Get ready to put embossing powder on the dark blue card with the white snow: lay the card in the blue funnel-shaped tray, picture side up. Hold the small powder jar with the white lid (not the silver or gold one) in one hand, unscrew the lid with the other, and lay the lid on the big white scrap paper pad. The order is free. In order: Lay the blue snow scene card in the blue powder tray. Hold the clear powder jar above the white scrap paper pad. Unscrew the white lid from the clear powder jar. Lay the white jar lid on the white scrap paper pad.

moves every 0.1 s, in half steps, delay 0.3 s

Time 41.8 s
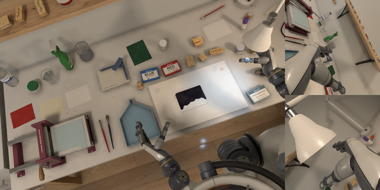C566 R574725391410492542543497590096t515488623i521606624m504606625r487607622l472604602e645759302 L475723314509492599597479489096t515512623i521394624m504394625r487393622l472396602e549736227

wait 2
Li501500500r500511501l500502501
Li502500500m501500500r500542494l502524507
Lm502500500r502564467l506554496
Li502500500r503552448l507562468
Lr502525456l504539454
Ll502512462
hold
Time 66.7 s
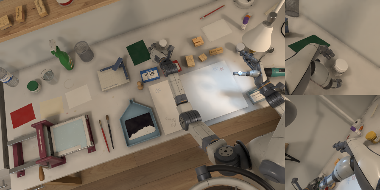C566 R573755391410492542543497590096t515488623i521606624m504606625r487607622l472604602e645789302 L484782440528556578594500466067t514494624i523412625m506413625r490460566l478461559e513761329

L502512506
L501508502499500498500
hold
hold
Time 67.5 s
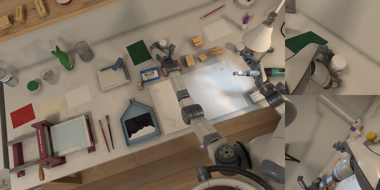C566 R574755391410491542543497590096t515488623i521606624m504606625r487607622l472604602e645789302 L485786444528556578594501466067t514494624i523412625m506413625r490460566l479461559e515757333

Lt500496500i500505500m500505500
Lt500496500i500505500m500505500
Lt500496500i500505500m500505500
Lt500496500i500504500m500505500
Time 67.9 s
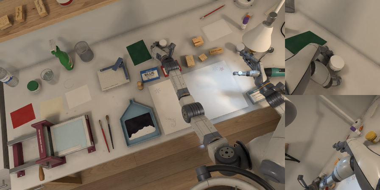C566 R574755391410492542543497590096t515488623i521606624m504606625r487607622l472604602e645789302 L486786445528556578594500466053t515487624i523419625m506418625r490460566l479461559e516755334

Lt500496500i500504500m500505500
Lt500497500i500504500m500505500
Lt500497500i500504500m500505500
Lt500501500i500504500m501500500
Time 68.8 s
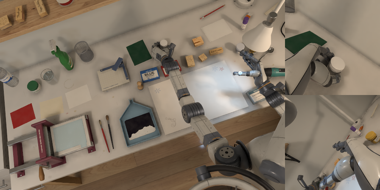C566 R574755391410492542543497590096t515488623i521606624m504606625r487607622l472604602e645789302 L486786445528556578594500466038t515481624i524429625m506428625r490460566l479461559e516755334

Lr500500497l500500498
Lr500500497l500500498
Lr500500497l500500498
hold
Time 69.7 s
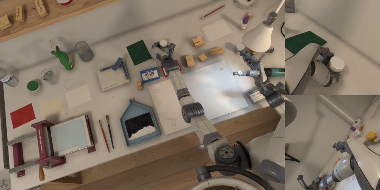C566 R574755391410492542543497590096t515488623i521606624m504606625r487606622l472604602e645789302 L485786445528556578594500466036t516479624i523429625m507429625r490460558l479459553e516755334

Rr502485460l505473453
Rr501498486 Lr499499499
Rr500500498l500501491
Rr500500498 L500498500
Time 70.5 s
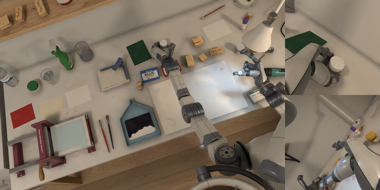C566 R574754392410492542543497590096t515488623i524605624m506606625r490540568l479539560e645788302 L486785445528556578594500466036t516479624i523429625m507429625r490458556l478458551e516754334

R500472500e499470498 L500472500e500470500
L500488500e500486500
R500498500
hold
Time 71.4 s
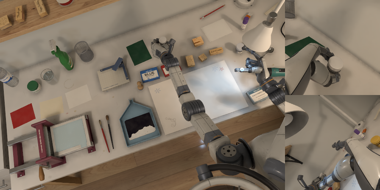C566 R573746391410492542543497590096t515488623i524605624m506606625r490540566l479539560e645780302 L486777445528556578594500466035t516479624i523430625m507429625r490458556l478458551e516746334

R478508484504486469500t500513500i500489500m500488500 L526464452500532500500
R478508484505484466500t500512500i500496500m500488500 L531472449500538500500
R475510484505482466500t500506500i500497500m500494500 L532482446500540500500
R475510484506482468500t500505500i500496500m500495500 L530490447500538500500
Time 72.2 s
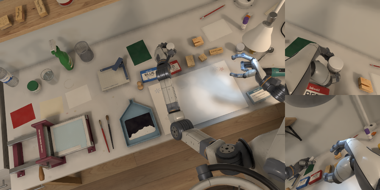C566 R564751385407530523517478596059t515510624i524584626m506585625r490540566l479539560e660772324 L497767424560556557569500428035t516479624i523430625m507429625r490458556l478458551e501758314

R474510482505484466500l501500500 L530498450500538500500
R473510485505484466500 L530500450500538500500
R472508483505482466500 L530502450499538498500
R472508483505482466500 L530500450499538498500
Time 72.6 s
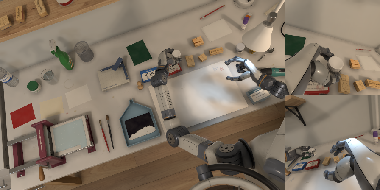C566 R559754381416552513499473596055t515513624i524583626m506582625r490540566l479539559e660766337 L504767412573556539547501412035t516479624i523430625m507429625r490458556l478458551e497759309

R472508483505484466500 L530500450500536500500
R472510483506484468500 L528504451500536500500
R471510482506484468500 L526508452500538500500
R471510482505484466500 L524514456500536500500
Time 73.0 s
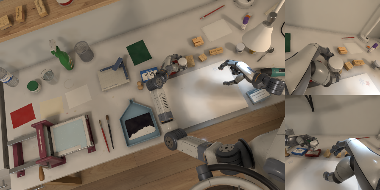C566 R554756377428569506482473594057t515511624i524583626m507583625r490540566l479539559e655763346 L510767402580556520524500403035t516479624i523430625m507429625r490458556l478458551e496759306

R469510483505482466500 L524522459500536500500
R467510487503484468500e442470539 L522526460499536498500
R464512492503484468500 L521526461499536498500
R460514498506484468500 L521528464500534500500
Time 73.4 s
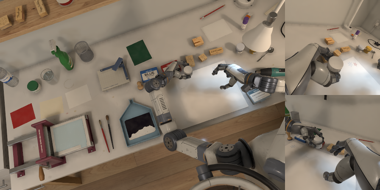C566 R547759373449586500461477589057t515511624i524583626m507583625r490540566l479539559e641758357 L517770390582556495494500400035t516479624i523430625m507429625r490458556l478458551e495758306

R455516504504484469500 L520534467500530500500
R452518509504484469500 L518538474500522500500
R445520517505486471500 L517538482500514500500t500486498i500505499r500499500
R442520519505486471500 L516534488500508500500
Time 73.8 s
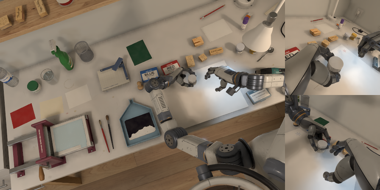C566 R540763372472596498446486583057t515511624i524583626m507583625r490540566l479539559e627751364 L521777381579556475470500405035t516479624i523430625m507429625r490458556l478458551e497758308

R440520520504484472500 L512530493
R451516518505488476500 L508522497
R473510511503494488500
hold
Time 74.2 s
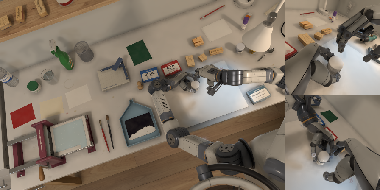C566 R528768376495600499435497576057t515511624i524583626m507583625r490540566l479539559e611744365 L524784378577556469463500407035t515479624i524430625m507429625r490457556l478458551e499760308

L502504499498500501500
hold
hold
R498518501t500502500i500499500m500499500 Lt500482496i499507498m499508498l500500501
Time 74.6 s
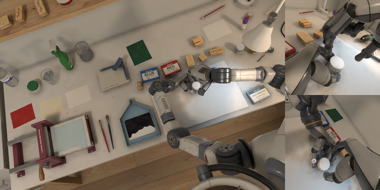C566 R525769377501600500433500574057t515511624i524583626m507583625r490540566l479539559e607741365 L525785378577556469463501407035t516479624i524430625m507429625r490457556l478458551e499760308

R498536501t500508500i500496500m499496500r500500499l500500499 Lt502471491i498512497m499514496r500500501
R498540501t500506500i500498500m499497500r500501500l499500500 Lt503465487i498516495m499517494
R497534500t501516498i499492499m500491498r500500498l500500498 L499504498t503463487i498517495m499519494r500500499
R499534498t500497500i500499500m501500500r500500501l500500501 Lt502464487
R502536499m501502501 L500502500i498518495l501500499
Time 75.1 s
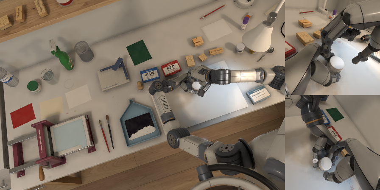C566 R525773377500600500433500574054t515513624i524582626m507582625r490540566l479539559e607744364 L525785378577556469463501407034t516479624i524430625m506429625r490457556l478458551e499761308

R501524504m500507502
Rm499508502
Rm499508502
R504512505t500506500i500495500m499503501
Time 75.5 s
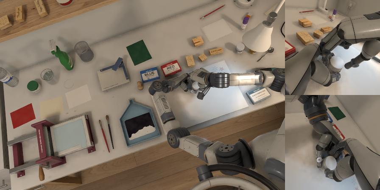C566 R524778377499600501433498574046t515516624i524579626m507575624r490540566l479539560e608747363 L525785378577555469463500407033t516478624i524430625m507429625r490457556l478458551e499760309

Rm499502501
Ri500494500m499501500
Rt500505500i500494500
Rt500504500i500494500
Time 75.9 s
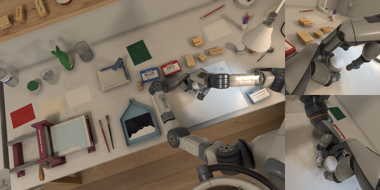C566 R524778376498600502432498574045t515516624i524577626m507576625r490540566l479539560e608747363 L525785378578555468463499407033t516478624i524430625m507429625r490457556l478458551e499760309

Rt500504500i500494500
Rt500501500i500498500m500501501
Rt501514497i499493498m499494499r500500498l500500498
Rt502527492i498486496m499488497r500500497
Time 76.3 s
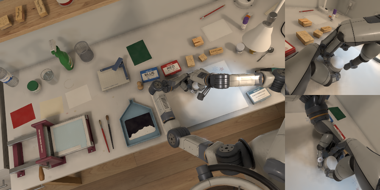C566 R524778377499600502432498574037t515521625i524571626m507574625r490540566l479539560e608747363 L525785378577555468462499407033t516478624i524430625m507429625r490457556l478458551e499760309

Rt503536486i498482494m499484494l501500497
Rr500500497l501501497
Rt503535487i497482494m499482494r500500497
Rr500500497l501500498
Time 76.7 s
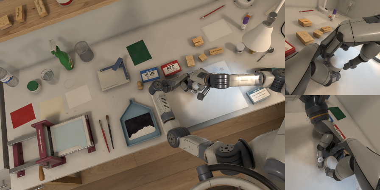C566 R524779377499600502432498574032t516524624i524568625m507573625r490540564l478539558e608747363 L525785378577555468462499407033t517478624i524430625m506429625r490457556l478458551e499760309

Rr500500497l500500498
Rl500500498
Rt502527491i499486496m499487496 Lt500467489i498516496m499517495
Rt500509498i500495499m500495499r500500501l500500501 Lt499472491i498514496m499514496
Rt500499500i500501500m500501500 Lt498476493i499512497m500512497
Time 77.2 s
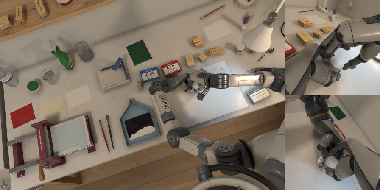C566 R524779377499600501432498574031t516524624i523568625m507572624r490540560l479540554e608747363 L525785378577555468462499407033t517478624i524430625m506429625r490457556l478458551e499760309

Rt500497500i499503500m500503500 Lt498479494i499510497m500511497
Rt500496500i499505500m500505500 Lt498480495i499509498m500510498
Rt499492500i499509500m499510501r500500502l500500502 Lt498481495i499508498m499509498
Ri500510500m499512501 Lt498482496
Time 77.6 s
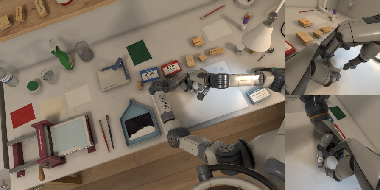C566 R524779377499600501432498574034t516522624i524569625m507573625r490540561l479540555e608747363 L525785378577555468462499407034t516478624i524430625m507429625r490457556l478458551e499760309

Rt499496500i500506500m498513501r500500502l500500503 Lt499483496i499507499
Ri500501500m498513500r500500502
Rt500501500m498512500r500500502 Lt499484497
R502504509499498498500m498512500r500500502l500500501
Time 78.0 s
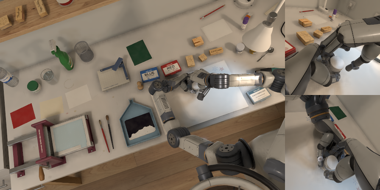C566 R524779376499600501432499574049t515514624i523580625m507577625r490540563l478540557e608747363 L525785378577555468463499407035t515479624i524430625m507429625r490457556l478458551e499760309

R503502510499480498500m498512501r500500502
R503500510498460497500m498512501e522486516
R501500512498460497500m499512501l501499501e521484514 Lm500508498
R500502510497470500500m500510500e514490509
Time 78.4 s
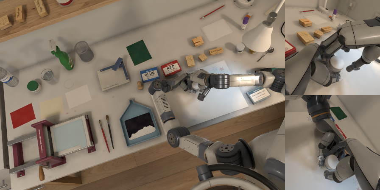C566 R524779376499600501430499571049t515515624i523579625m506580625r490540565l478540558e609747363 L524785378578555468463499407035t515479624i524430625m507429625r490457556l478458551e499760309

R498502507498482501500
Lt500485497
Rm501508499
Rm502507499
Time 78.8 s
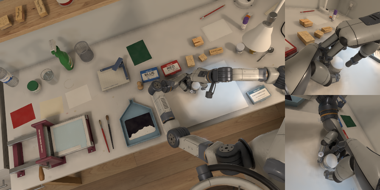C566 R525780377499600501414499551051t515515624i523579625m505584626r491540566l479539559e614745365 L524785378578554469463500407035t515479624i524430625m507429626r490457556l478458551e499760309

Rt500504500i500495500m502498500 Lt501481496i499509498m499510498r500500501l500500501
R496500501i500498500m501499500 Lt502470491i498514496m499516495
Rt501513498i500494499m500494499r500501498l500501498 Lt503463487i498518495m499519494
Rt502522495i499490498m500491497r500500497l500500497 Lm499519493
R497502500t503532490i499484497m500486496
Rt502528490i499484497r499500497l501500498 Lr500499499
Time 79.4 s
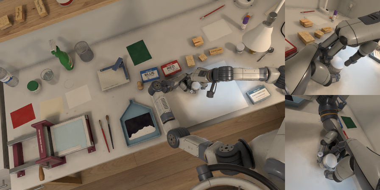C566 R525779378499600501414498550045t515518624i523577625m506580626r491540566l479539559e614745365 L524785378578555469463500407034t515478624i524430625m507429626r490457556l478458551e499760308

Rt503532488i498479495m500488497r500500497l501501498
Ri498479495m500488497l501501498
Rt503532488r500500497l500500498
Rl500500498
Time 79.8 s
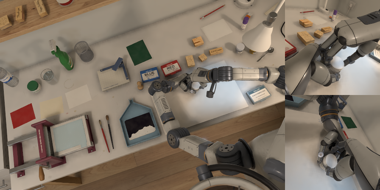C566 R525780377499600501414499550033t516526623i524574625m506574623r490540563l479539557e614745365 L524785378578555469463500407033t515478624i525431625m507429625r490457556l478458551e499760308

Rt503533487m500489497r500500497l500500498 Lt504463486l500500499
R497502500499492498500
R497502500499458498500r500501498l500501498
R498502497499422498500e514458522
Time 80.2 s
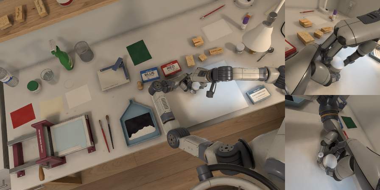C566 R525779377499600501414499550032t516525624i524573625m506572624r490540559l479540554e614745365 L524785378577555469463500407033t515478624i525431625m507429625r490457556l478458551e499760308

R498502497499410498500e503434528
R499502498499412498500t498534487m501491498r499501499l500501499e484450515 Lm499516496
R498502497498412501500t494533487m501492498
R498502494498412501500
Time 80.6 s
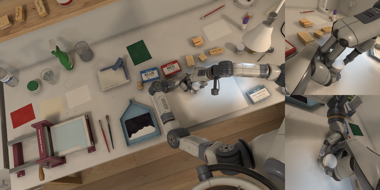C566 R525780378500600500403500524032t520525624i524573625m505571624r491541557l479541552e615741367 L524785378577556470463500407033t517479625i524432625m507430624r490457556l478458551e499761308

R498502491498416501500t490533487i499478494r500502499 Lt498462485i497515495m499514496
R500504490499430498500e434470483
R500504493500452497500e447462487
R499504498502476499500t501531488i498479495m501488496
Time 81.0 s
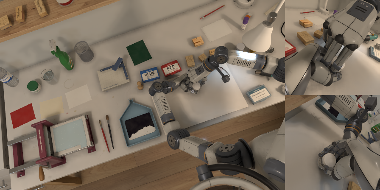C566 R525779378499600500410499457032t521526624i523575625m505571624r490541556l478542551e605734367 L524785377578556471464501407033t520479625i525432625m507431625r490457556l478458550e499761307

hold
Lt499462486
hold
Rt500519495i498489498m501494499 Lt498468489i499513496m500513496
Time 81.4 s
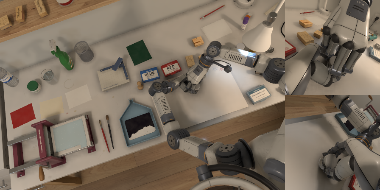C566 R525779378499600500425499434032t514526624i524574625m505573625r490543556l478542551e599729366 L524785377578556470464501407033t518479624i523432625m506431625r490457556l478458550e499761307

Rt500502500i500499500m500499500 Lt497472492i499510497m500511498
Rt500498500i500502500m500502500 Lt497476493i499509497m500509498
Rt499497500i500504500m500505500 Lt497478495i499508498m499508499
Rt499490499i500508499m500510500r500499502l500499501 Lt498480495i499508498
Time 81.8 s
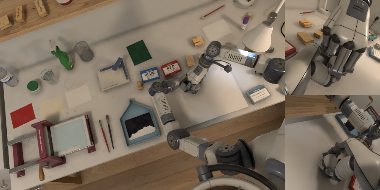C566 R525779378499600500425499434032t514526624i525573625m505573624r490543556l478542551e599729366 L524785377578556470464501407033t517479624i523432625m506430625r490457556l478458550e499761307

Rt499489500i499509500m501512501r500498504l500499504 Lt498481496i499507499
Rt500490500i499508500m502513501l501498506 Lt498482496m500508498
Rt501497500i498506500m502513501r500499506l500500504
R497498492t501500500i499507500m503514501l500500502 Lt499483496i499506498
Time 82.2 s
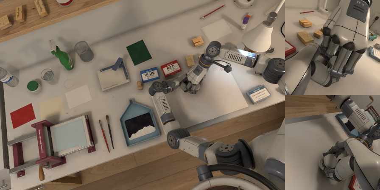C566 R525779378499600500425499434040t515521624i525577625m505574624r490543556l478542551e599729366 L524785377577556470463501407034t515479624i524431625m506429626r490457556l478458550e499761308

R497488492i499506500m503515501r500500504l500500502 Lt499483497m500507498
R495482494499512498500i499506500m503514501
R495490496499544498500m501511500r500500502e549496521
R498498497500568500500i500498500r500500502l500500501 Lt500484497
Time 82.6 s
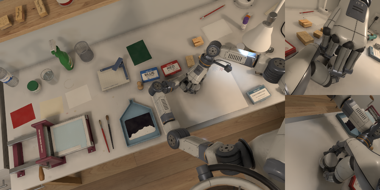C566 R525779378500600500425500434054t515513624i523583625m506581625r490541563l478540556e599729366 L524785377577556470463501407035t514480624i524431625m507429625r490457556l478458550e499761308

R499500498501576502500i501496500m499507500l500500501
R496500501501578502500i501495500m497505500
R495500506500582500500i500495500m495504501
R496502511500582500500m493504501r500499500l501499501e517506502
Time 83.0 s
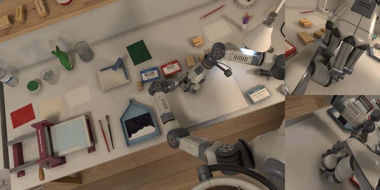C566 R525777377500600500407500462059t515513624i523586625m511588625r490541565l478540558e612728371 L524785378577555469463500407035t514479624i524431625m507429625r490457556l478458550e499760309

R495500506500582500500m493505501e502522496
R497498500500584500500m498497500e488516494
R497496502500588500500m499493499
R500500507502592499500m499493499
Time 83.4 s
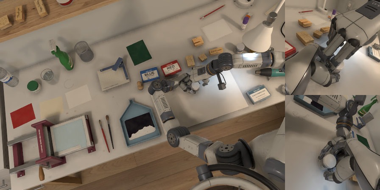C566 R525777377500600500401500511057t515513624i524580625m507590626r490541566l478540559e617727372 L525785378577555468462500408035t514479624i524431625m507429625r490457556l478458550e499760309

R502502509502598499500
R502502509502602499500m498499500 Lt501484497
R507502512500604497500e421492469
R508506511500584497500t500503500i500499500m498501500e438480475
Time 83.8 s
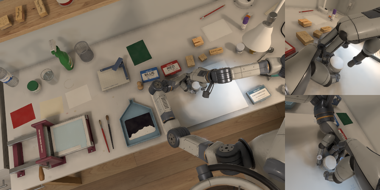C566 R524777376500600499426500567053t515513624i524580625m507582625r490540566l479539559e611730370 L525785378577555468462500407035t515479624i524431625m507429625r490457556l478458550e499760309

R509512508500544497500t500507500i500496500m498500501r500501499l500500499
R504514505t500509500i500496500m500498500r500500497l500500497
Rt500500501i500501500m500502501r500500501l500500501
Rr500500501l500500501
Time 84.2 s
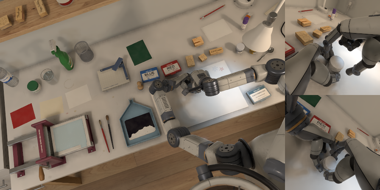C566 R524777377499600501487499599048t515514624i524578625m506577624r490540566l479539559e596728364 L525785378577556468462499408035t516478624i524429625m507428625r490457556l478458550e499760309

Rt500498500i500496500m500497501
Ri500496500m500497501
Rm500497501
Ri500496500m500496501
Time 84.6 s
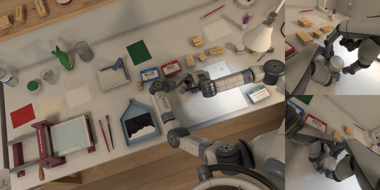C566 R524777377499600502489498599044t515517625i524576625m506575624r490540566l479539559e595729364 L525785378577556468462499407035t516478624i523429625m507428625r490457556l478458550e499760309

Ri500496500
Rm500501500
Rt500503500i499500500m500499500
R502508496t500509499i499498499m500497499r500500498l500500499
Rt501514498i499495499m499494499r500500497l501500497
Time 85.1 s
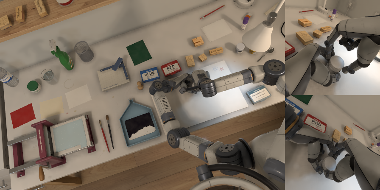C566 R524778378499600502490498599038t515518624i524569625m507571625r490540566l479539559e595729364 L525785377577556469462500407035t516478624i523429625m507428625r490457556l478458550e499760308

Rt501514497i499493498m499493498
R502508499496474498500i499492499m499492498r500500497l501501497
R502508499496432498500t500513498r500500497l501501498
R503506498496400498500l500500498e581494537
R502508496498386497500t496514498m502495499r500500497l500500498
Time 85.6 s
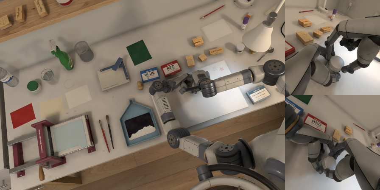C566 R524778377499600501488498599034t516521624i523569625m506571625r490540563l479539557e595729364 L525785377577556469463500407035t516478624i523429625m507428625r490457556l478458550e499760308

R499508496499392498500e565484523 Lt497486497m499509498
R499508496497404500500t494515497r500501497l500501498e547482515
R504508499496416498500e529488508
R504506502499420498500
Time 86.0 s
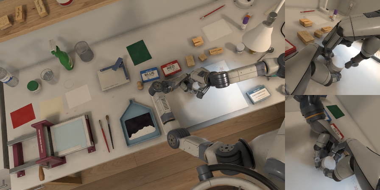C566 R524777377500600501421499561034t517520625i523569626m506570625r491540559l479540554e612726371 L525785377578555470463500407035t517479624i523430625m507429625r490457556l478458550e499761308

R504506502499422498500t499513497m500492498r499501498l500501499
R502506503499426498500
R502506503500422500500
R502506503500420500500r500502499l500501499
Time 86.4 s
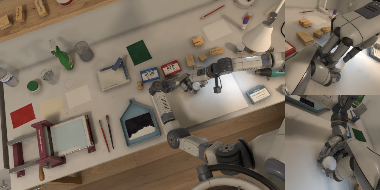C566 R524777377500600500400500507034t514521624i524569626m506571625r490541557l479541552e616725372 L525785377577556469463500407035t516479624i524430625m507428625r490457556l478458550e499761308

R502506503500422500500
R501504502500448500500
hold
hold
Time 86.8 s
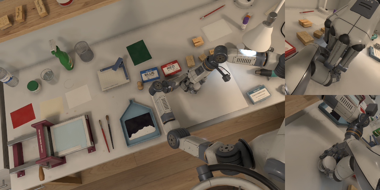C566 R525777377500600500412500453034t515520624i524569626m506570625r490543556l478542551e607728369 L525785377577556470463500407035t517479624i524430625m507428626r490457556l478458550e499761308

Lt497485497
Rt499510498i499494498m500495498
R501504502500498500500t500503500i500498500m500498500
Rt500499500i500501500m500501500
Rt500497500i500503500m500503500
Rt500495500i500505500m500505500
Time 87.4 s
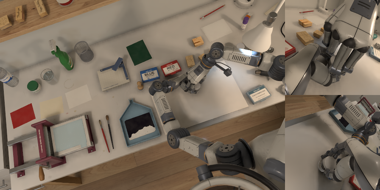C566 R525777377500600500416500446034t515520624i524569625m506570625r490543556l478542551e604728368 L525785377577556469463500407035t516479624i524430625m507428626r490457556l478458550e499761308

R500504503t499494500i500509500m500507500r500498504l501498503
Rt500498500m500507500l501497504
Ri500503500m500507500r500498507l500499504
R499500498t500501500i500501500m500507501r500500504l500499502
